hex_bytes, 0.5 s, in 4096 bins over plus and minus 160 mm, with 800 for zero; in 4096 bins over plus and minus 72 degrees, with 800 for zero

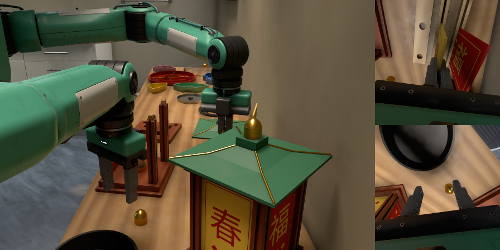R -130 342 551, 0 100 1, -78 -1 63, 56. L 90 327 753, 0 100 0, 96 0 -28, 3. Base. Camera 472, 0 36 93, 100 0 0

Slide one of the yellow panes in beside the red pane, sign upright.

8008008008008008007E976E7A246280180187BFFF800800800
